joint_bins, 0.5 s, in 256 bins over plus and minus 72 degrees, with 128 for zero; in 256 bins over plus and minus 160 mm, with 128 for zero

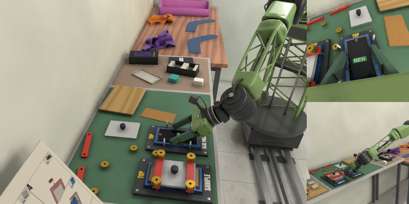R joints -13 76 47 -67 52 -74, 1248 87 855, 50 -63 -60, -78 -63 0, 69. Torso joints 708. Base. Camera 1780 542 1470, -57 -60 -57, -73 69 0

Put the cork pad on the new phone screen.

132 120 139 125 130 135 168 128 128 128 128
